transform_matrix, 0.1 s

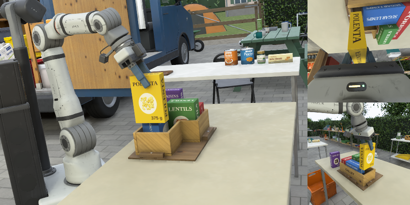R 251 -343 235, 36 -34 -87, 68 73 0, 37. Base. Camera -139 -1410 442, 34 91 -23, 92 -37 -12
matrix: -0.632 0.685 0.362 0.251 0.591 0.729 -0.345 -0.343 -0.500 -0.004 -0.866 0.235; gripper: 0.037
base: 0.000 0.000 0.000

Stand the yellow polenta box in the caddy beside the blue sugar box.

matrix: -0.608 0.685 0.401 0.247 0.570 0.729 -0.379 -0.336 -0.552 -0.002 -0.834 0.220; gripper: 0.031
